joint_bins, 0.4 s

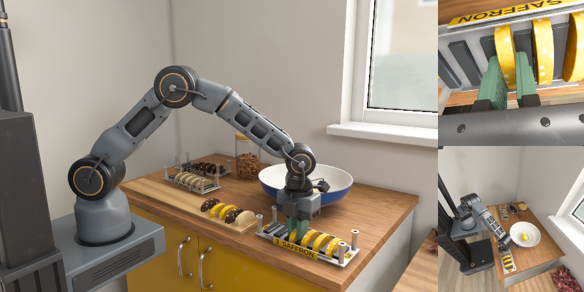R joints 55 39 89 0 52 -54, 350 -421 933, -1 0 -100, -2 -100 0, 13. Torso joints 518. Base. Camera -378 -805 1362, 73 64 -24, 65 -76 -3

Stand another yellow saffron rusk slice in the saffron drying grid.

128 128 129 128 127 129 53 128 128 128 128
